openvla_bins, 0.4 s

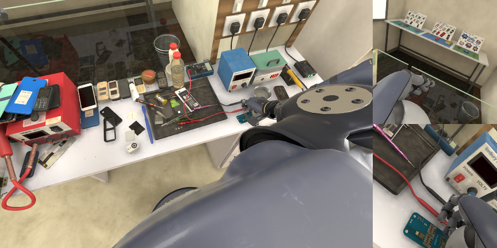R 266 -34 757, 3 45 89, -37 -83 43, 29, tips 16 17 107, 16 77 107, 6 44 74, -10 40 66, -22 39 59. L -343 -203 283, 42 -36 83, 84 51 -20, 96, tips 15 12 123, 21 -106 124, 4 -106 125, -13 -107 122, -28 -104 102. Base. Head -35 62. Camera 661, 0 -46 -89

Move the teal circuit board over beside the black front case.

128 132 133 128 128 128 76 128 128 128 128 128 128 128 128 128 128 128 128 128 128 128 128 128 128 128 128 128 255 128 128 128 128 128 128 128 128 128 128 128 128 128 128 128 128 128 128 128 128
